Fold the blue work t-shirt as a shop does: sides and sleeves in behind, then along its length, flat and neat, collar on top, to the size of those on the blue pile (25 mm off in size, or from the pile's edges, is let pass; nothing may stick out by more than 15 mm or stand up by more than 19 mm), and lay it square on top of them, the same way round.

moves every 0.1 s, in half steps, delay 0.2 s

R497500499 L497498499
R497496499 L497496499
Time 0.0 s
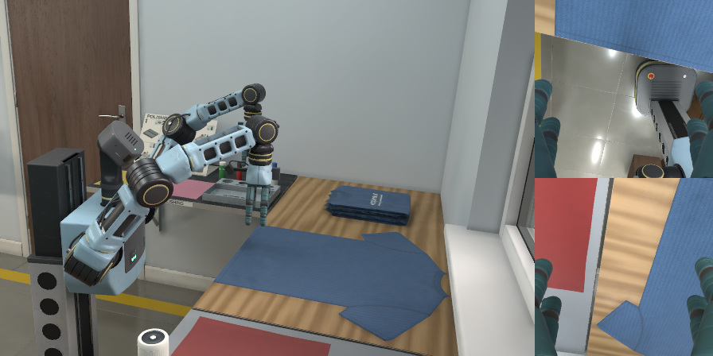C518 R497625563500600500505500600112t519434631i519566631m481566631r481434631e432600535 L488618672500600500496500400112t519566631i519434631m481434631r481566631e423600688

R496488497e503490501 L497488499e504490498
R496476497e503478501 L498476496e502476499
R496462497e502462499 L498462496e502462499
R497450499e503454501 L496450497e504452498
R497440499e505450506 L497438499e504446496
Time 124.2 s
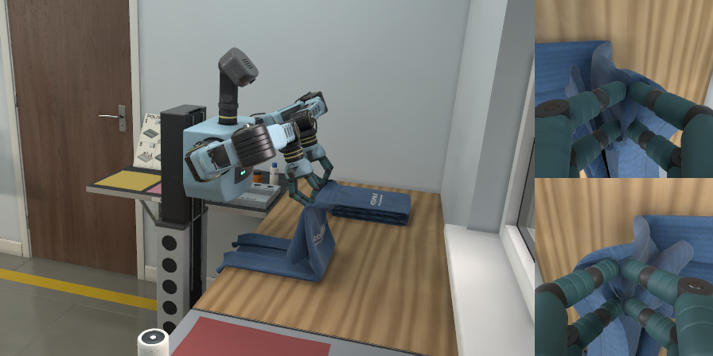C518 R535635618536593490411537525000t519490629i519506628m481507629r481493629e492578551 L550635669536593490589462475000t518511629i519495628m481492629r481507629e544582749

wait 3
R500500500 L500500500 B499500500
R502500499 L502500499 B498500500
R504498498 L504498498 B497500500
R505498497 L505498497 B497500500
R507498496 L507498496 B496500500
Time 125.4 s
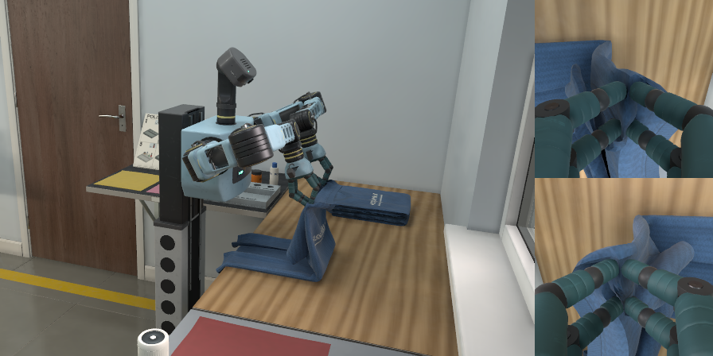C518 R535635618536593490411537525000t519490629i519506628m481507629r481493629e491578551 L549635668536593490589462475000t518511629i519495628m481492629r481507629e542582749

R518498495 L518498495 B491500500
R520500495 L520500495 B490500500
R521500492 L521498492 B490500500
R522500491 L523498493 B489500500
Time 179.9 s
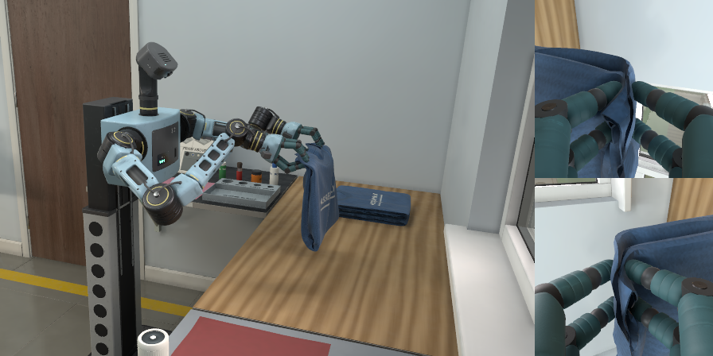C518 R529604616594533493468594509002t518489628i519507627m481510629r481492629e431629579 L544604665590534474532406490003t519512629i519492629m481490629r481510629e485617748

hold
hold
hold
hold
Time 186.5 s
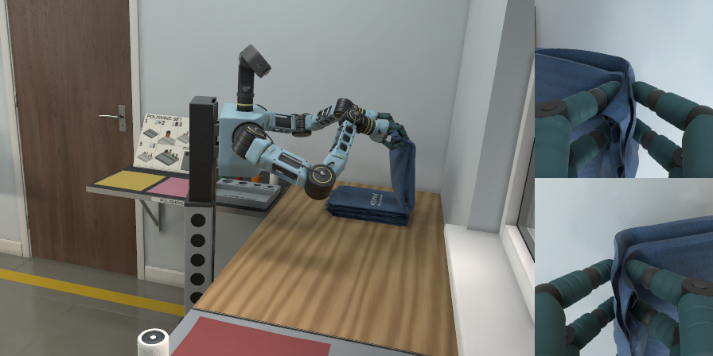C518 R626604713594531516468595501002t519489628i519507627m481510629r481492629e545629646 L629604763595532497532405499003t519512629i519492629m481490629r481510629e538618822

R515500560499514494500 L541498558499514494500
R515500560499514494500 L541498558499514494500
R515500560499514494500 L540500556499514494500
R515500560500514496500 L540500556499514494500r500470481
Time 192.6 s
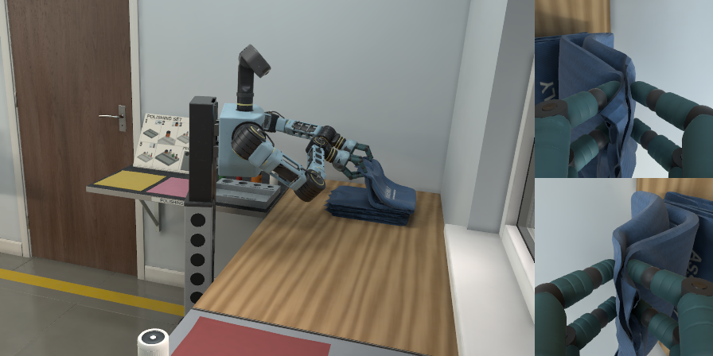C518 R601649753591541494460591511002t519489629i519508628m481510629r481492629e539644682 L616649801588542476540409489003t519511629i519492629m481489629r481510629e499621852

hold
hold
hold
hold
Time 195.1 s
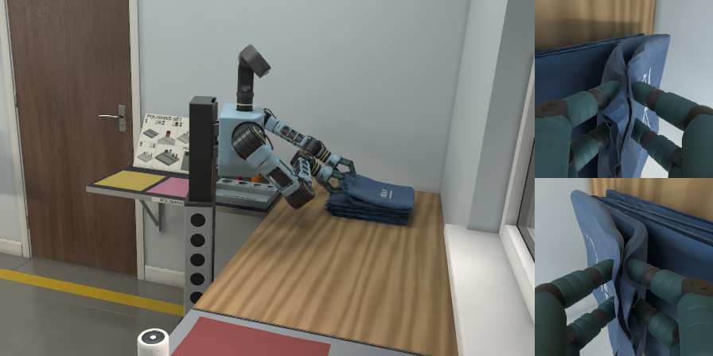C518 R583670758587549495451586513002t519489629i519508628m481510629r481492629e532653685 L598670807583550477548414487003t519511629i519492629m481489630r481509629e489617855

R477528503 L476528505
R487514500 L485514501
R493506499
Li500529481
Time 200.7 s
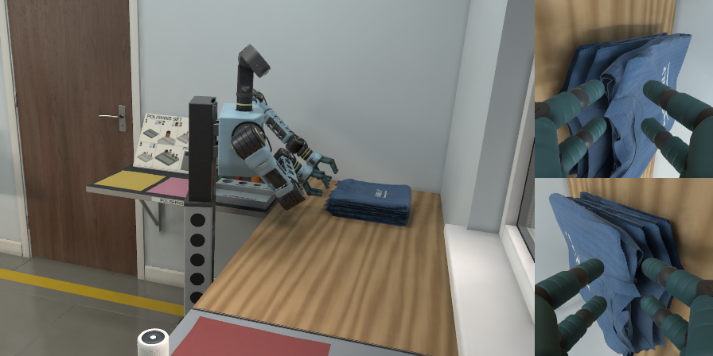C518 R563672762583555493446583514027t518477630i519521630m481522630r481478630e524657692 L577670813580556478554417485028t519522631i519478631m481478631r481522631e479595855

R534460474497508508500t500504499i500492498m500493498r500507498 L536454491502502508500t500495498i500507498m500507498r500493498
R538460474497508508500t500511497i500483494m500484494r500516494 L543458492501502506500t500488496i500516494m500516494r500484494
R545462473497506508500t500503501i500497501m500498501r500502501 L549462491503500505500t500497501i500502501m500503501r500498501
R551462472497506508500t500501501i500500502m500500502r500500502 L555466488503500505500t500499502i500500502m500500502r500500502
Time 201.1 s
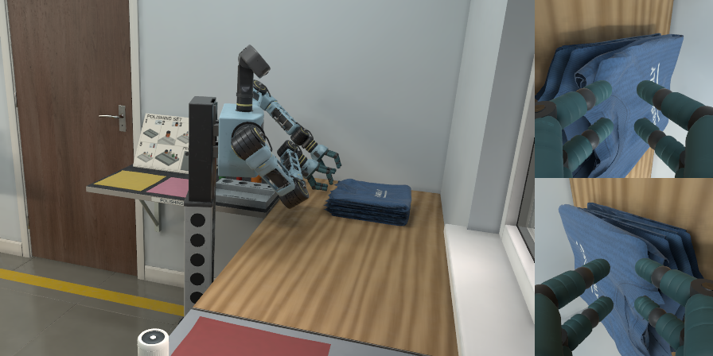C518 R566666759580559490443581515019t518481630i519517630m481517630r481483630e527655692 L581663813578559478557419484019t519518631i519483630m481483630r481517630e483585853

R555466472497508508500t500500503i500502504m500503504r500497504 L561470487501500506500t500501503i500497504m500497504r500502504
R560466472496508506500t500503501i500500502m500499502r500500502 L567474486501500506500t500497501i500501502m500501502r500499502
R562468473496506506500t500504501i500496501m500497501r500503501 L571478484501500506500t500495500i500503501m500503501r500497501
R559472475496506506500t500506500i500495500m500495500r500504500 L567482486503500505500t500494500i500505500m500505500r500495500
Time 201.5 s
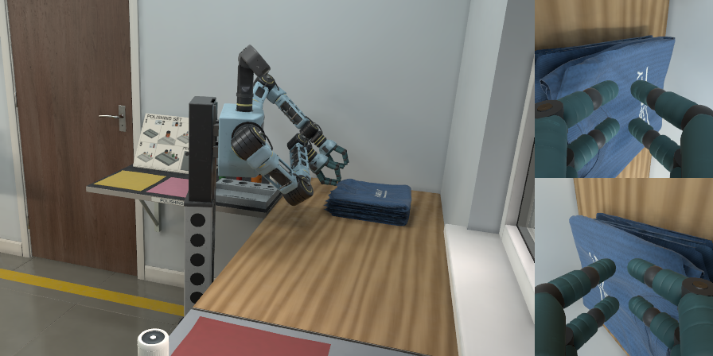C518 R576659754576563485439577517009t518486631i519511631m481512630r481488630e531651691 L591656812575563479561422483009t519513631i519487630m481488630r481512630e493576848

R551476477498504505500t500506500i500494500m500495500r500505500 L558486486503500505500t500494500i500505500m500506500r500495500
R537484481500504504500t500506500m500495500r500505500 L544490489i500505500m500505500r500495500
R525488487m500496500r500505500 L528492493501500502500t500496498i500506497m500506497r500494497
Rt500505498i500493497m500494498r500505498 L513494495t500488494i500518491m500518491r500482491
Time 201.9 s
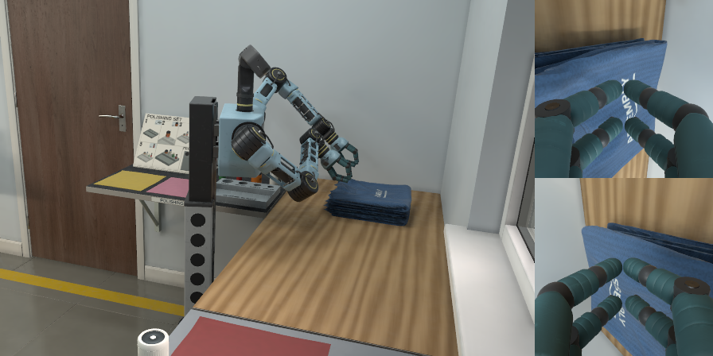C518 R586654750572566481436575517000t518492632i519507631m481508631r481491631e535647691 L602654810572566480564425482000t519507631i519492631m481492631r481508631e506569840

Ri500494497m500495498 Lt500493496i500511495m500510495r500489495
R499498498r500504498 L499498498t500496499i500506498m500505498r500494498
Rt500505498i500493497m500494498r500505498 Lt500497499i500505498r500495498
Rm500494497r500506498 Li500505498r500495498
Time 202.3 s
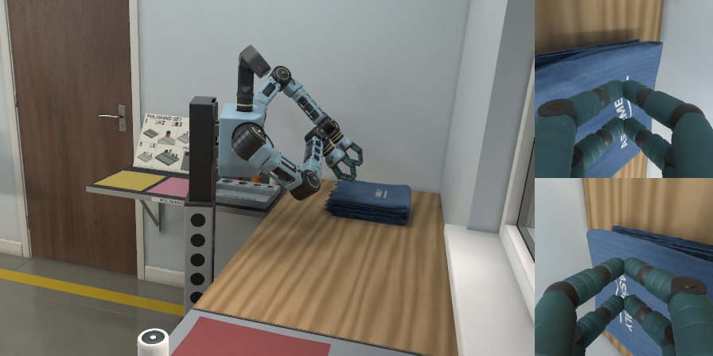C518 R589653749572567480435574518000t518494632i519506632m481506632r481493631e536646690 L606653809572567480564426482000t519505631i519494631m481495631r481506631e510567836

Lm500505498
Rt500504498 Li500505498
Ri500494497m500495498r500505498 Lt500497499m500504498r500495498
hold
Li500504498r500496498
R501498497 Lt500497498
R504498496500498500500t500503498
R515496495500496500500 L496500497t500498498
R529496492499492498500 L495502498
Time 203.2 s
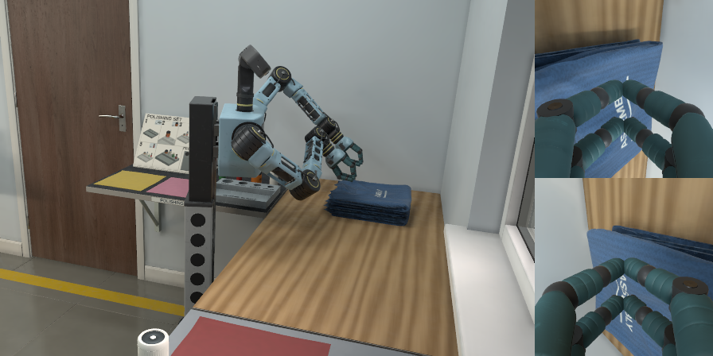C518 R589653749572567480436574518000t518494631i519507632m481506631r481493631e536646690 L606653809572567480564426482000t519505631i519493631m481494631r481506631e510568837

R546494490499486498500 L492504497r500496498
R563494486499480498500i500495497 L490504498
R575496484500476500500 L490506498m500504498
R581498484501474497500t500503499 L490508498
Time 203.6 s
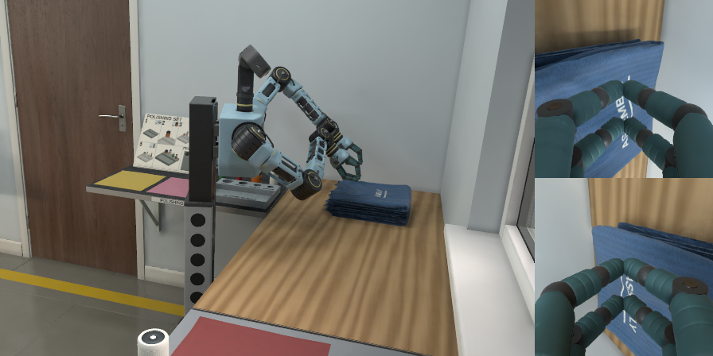C518 R595653748573567484435575514000t518494631i519506631m481506631r481493631e537645688 L606654809572567480564426482000t519506630i519493631m481494631r481507631e509568837

R581498484501472497500i500495498 L490512498
R578502485501472497500 L490514498
R575504484501472497500m500495497r500504497 L490514498t500498499
R571506484501472497500 L490514498i500503498
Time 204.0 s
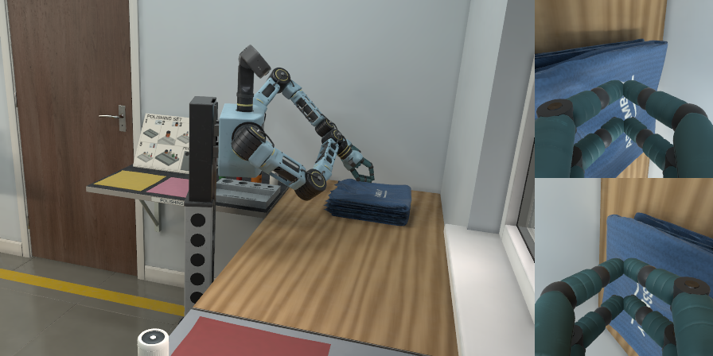C518 R607652746575566493434575506000t518494631i519506631m481506631r481493631e540643683 L604655809572567480564426482000t519506630i519493631m481494631r481507631e509569839

R566510484501472497500i500496498r500504498 L490516498
R562512485503472496500t500502498m500496498 L490518498m500503498
R558516486503472496500 L490520498r500497498
R555518488501472497500r500504498 L492520497
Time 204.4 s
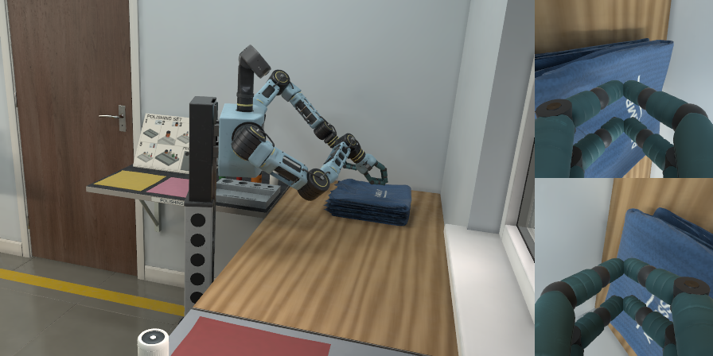C518 R621654744575566507435575494000t518494631i519507631m481506631r481493631e543641677 L603658809572567480564426482000t519506630i519493630m481494631r481506631e508572841

R550522488501472497500t500502499 L492520497
R546524490501476497500 L493522499
R542528490502480499500 L493522499
R536530491502486499500 L495524498
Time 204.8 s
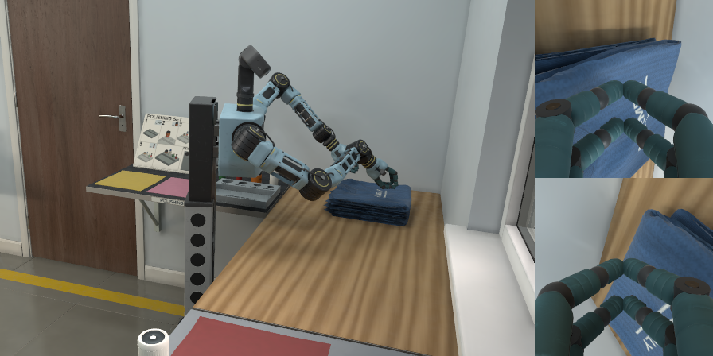C518 R631657742574565519437576484000t518493630i519506631m481506631r481493631e544640673 L602662809572567480564426482000t519506630i519493630m481494630r481507630e508576843

R532534493500490500500 L495526498
R528536493 L495528498
R524538495m500497498 L495528498e503536514
R520540495 L495530498
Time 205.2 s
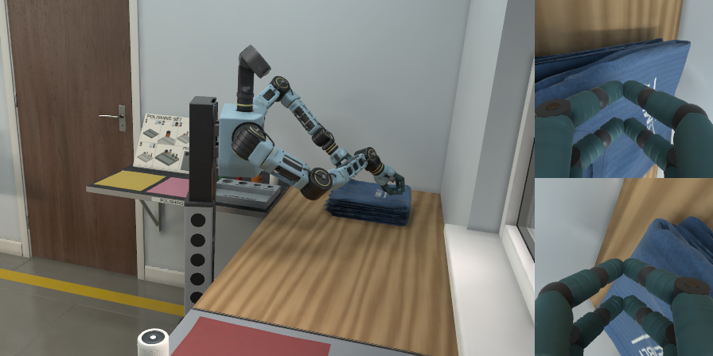C518 R637663741572565525439576479000t518493630i519506631m481506631r481493630e544639673 L601667809572567480564426482000t519506630i519493630m481494630r481507630e509580844

R516544496 L495530498
R512546496 L496530497
R507546496 L496530497i500504499m500504499r500496499
R503542496t500503499i500495498m500496498 L497528499t500488494i500517491m500517491r500483491
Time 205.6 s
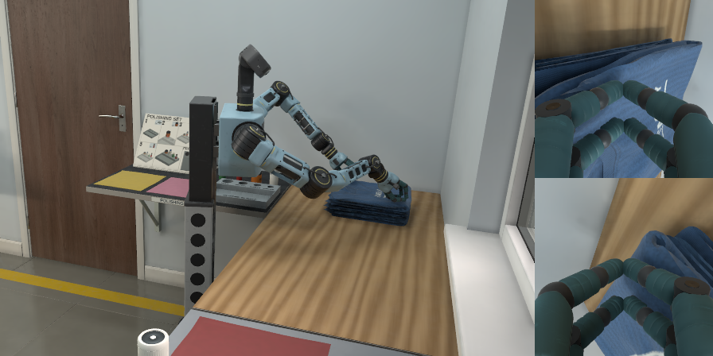C518 R641670741572565525439576478000t518493630i519506631m481506630r481493630e544638675 L601672809572567480564426482000t519506630i519493630m481494630r481507630e509585847

R500536496t500513494i500481490m500482491r500517491 L497522499t500480488i500529481m500529481r500471481
R498526496t500521488i500470480m500471481r500529481 L497516499t500477486i500532477m500532476r500467476
R496518497t500524486i500466476m500468477r500532477 L496510497i500532477m500532477r500468477
Rr500532477
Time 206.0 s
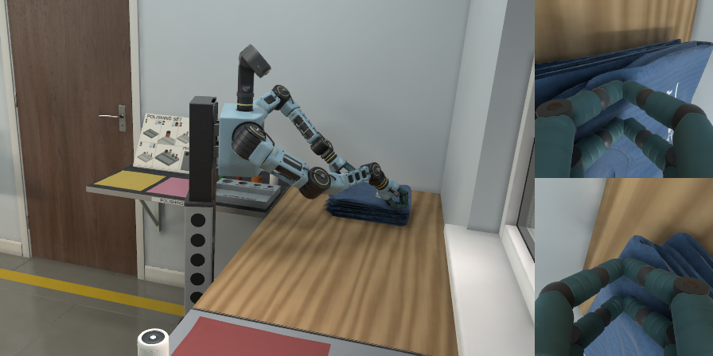C518 R642677741572565525439576478000t518494630i519505630m481505630r481494630e544640677 L601677809572567480564426482000t519504629i519494630m481495630r481505630e510590848

Rm500469477 Lt500479487
Ri500466475 L499500498t500478487i500533477m500532477r500468477
R499502498r500533477
hold
Rt500524486i500465475m500468477
hold
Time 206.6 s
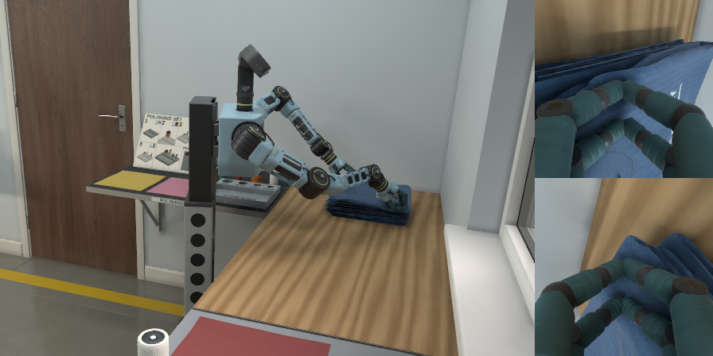C518 R642678741572565525439576479000t518495630i519505630m481503629r481494630e543640677 L601678809572567480564426482000t519504630i519494630m481495630r481505630e510592848

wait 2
R499498498 L499494498
R499492498 L499488498
R499480498 L499478498
R498470496 L499470498
R498460496 L497462499
R496454497 L497458499
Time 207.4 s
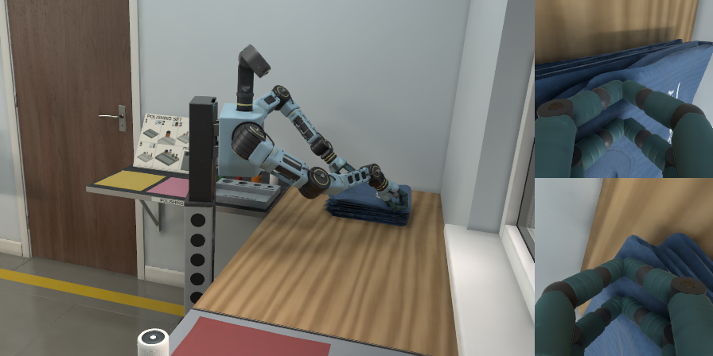C518 R642677741572565525439576478000t518495630i519505631m481503630r481494630e543640677 L601677809572567480564426482000t519504630i519494630m481495630r481505630e510590848

R496454497 L497456499
R497454499 L499458498
R497456499 L496460497
R499458498 L497462499
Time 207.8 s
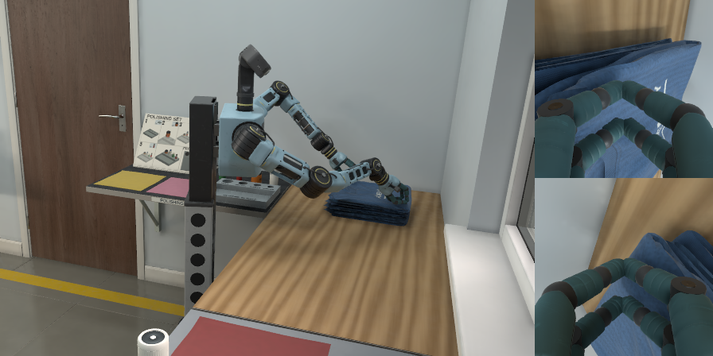C518 R642671740572565525439576478000t518495630i519505631m481503630r481494630e544638676 L601670809572567480564425482000t519504630i519494630m481495630r481505630e508584847

R499466498t500520488i500469478m500472480r500530480 L497468499t500481488i500530480m500529480r500471480
R498474496t500514492i500478486m500480487r500522487 L499476498t500487493i500521488m500521488r500479488
Rt500508496i500487493m500489494r500512494 L498486496t500494497i500512494m500511494r500489494
Rt500501499i500497498m500499499r500502499 Lt500500499i500502499m500502499r500498499
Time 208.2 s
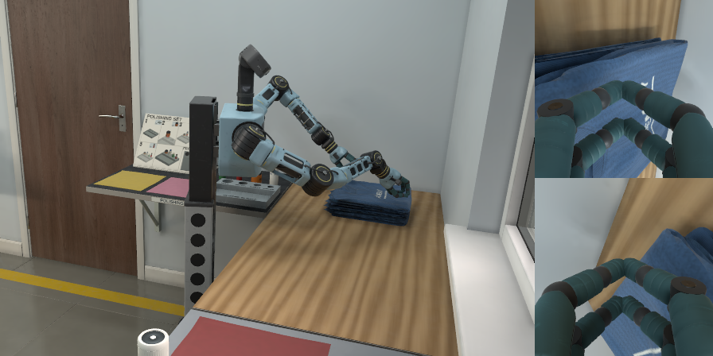C518 R642665741572565525439576479000t518495630i519505631m481503630r481494630e546636675 L601665809572567480564425482000t519504630i519494630m481495630r481505630e507578845

R497498499t500501499 Lt500500499m500502499r500498499
Ri500497498 Li500502499m500502499r500498499
Rt500502499m500498498 Lt500499500
hold
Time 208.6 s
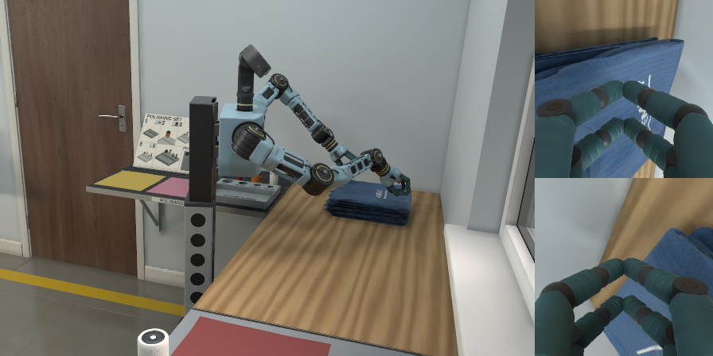C518 R642662740572565525439576478000t518494631i519506631m481506631r481493631e546636675 L601663809572567480564426482000t519506630i519493631m481494630r481506630e507577844

Le498510505
Lt500498499e493520513
Rm500497499 Le485536523
Re496504506 Le479548529
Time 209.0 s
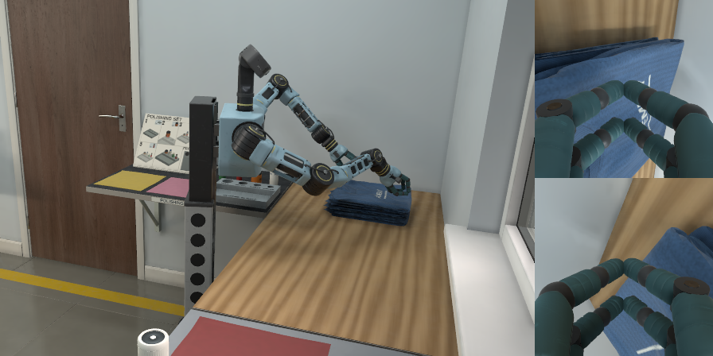C518 R642663741572565525439576478000t518494630i519506631m481506630r481493630e546636675 L601663809572567480564426482000t519506630i519493631m481493630r481507630e507577844

L497498499e477558530
Le472566530
Le472572528
Le472578525
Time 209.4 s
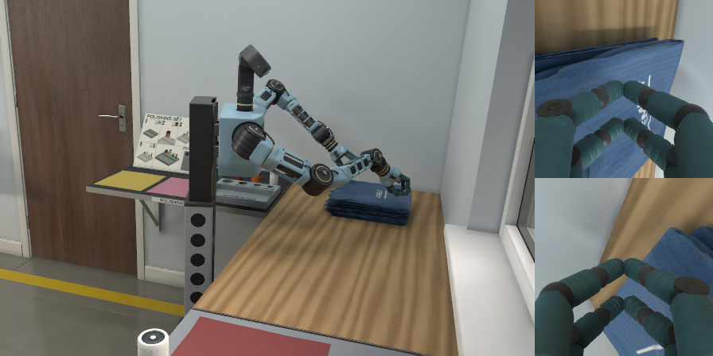C518 R642663741572565525439576478000t518494630i519506631m481506630r481493630e546636675 L601663809572567480564426482000t519506630i519493631m481493630r481507630e504584849

L497498499e476568519
Le482560513
Rt500501499i500497498
Rm500496499
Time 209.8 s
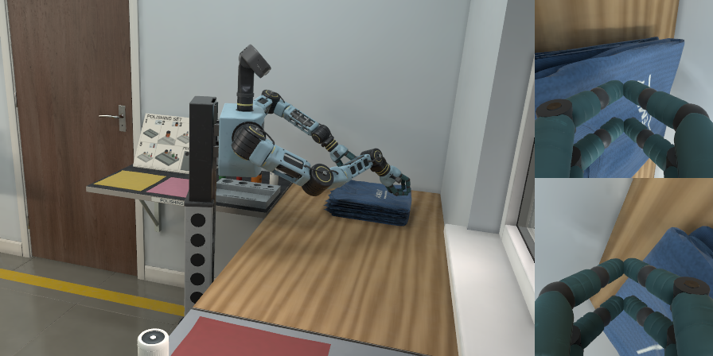C518 R642663741572565525439576478000t518494630i519506631m481506630r481493630e546636676 L601663809571567480565426482000t519506630i519493631m481493630r481507630e499596853

hold
Rt500502499
hold
hold
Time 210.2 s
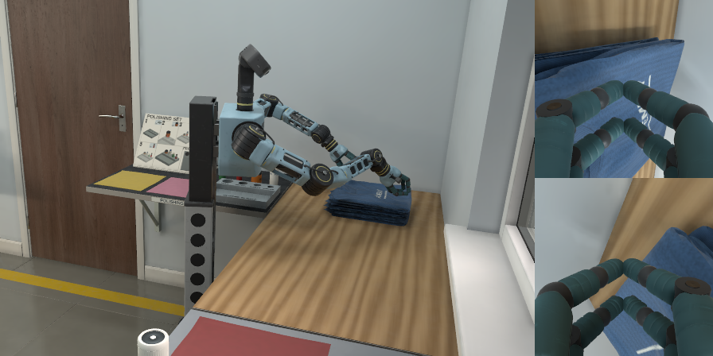C518 R642663741572565525439576478000t518493630i519506630m481506630r481493630e545636676 L601663809572567480564426482000t519506630i519493631m481493630r481507630e497601854

R496496496 L491498500498500496500
R492496493501500497500 L482498505497500490500
R486496489 L469500509495500482500
R479494486502498495500 L458500515494500474500t500498499
R470492481502498495500 L450500516492500471500i500503498
R464492478504498494500 L448500517491500469500
